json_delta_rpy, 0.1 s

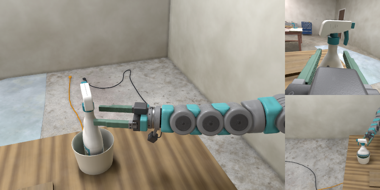R 734 -14 1023, 100 -2 0, -2 -100 0, 56. Camera 570 597 1483, 6 -84 -53, -100 -7 0

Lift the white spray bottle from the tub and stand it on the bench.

{"arm": {"position": {"x": 12.5, "y": 0.1, "z": -0.9}}}
